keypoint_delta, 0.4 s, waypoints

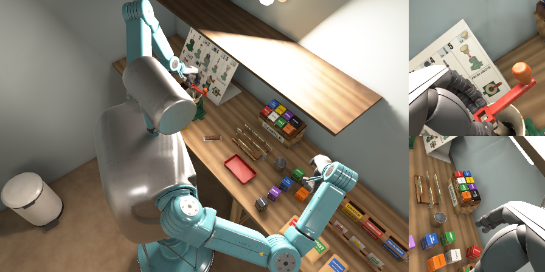R 385 934 502, 1 100 0, 19 0 98, 96, tips 15 -11 123, 24 104 125, 6 105 126. L -64 1059 1098, 8 99 -6, -69 1 -72, 21, tips 15 -28 124, 23 -64 125, 6 -63 125. Base. Camera 2069, -1 81 59, 100 1 0

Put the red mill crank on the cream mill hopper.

R500500500t501500501i500501500m500501500 L501510500508500511488500489t501483495i499508497m500510496 B500500500
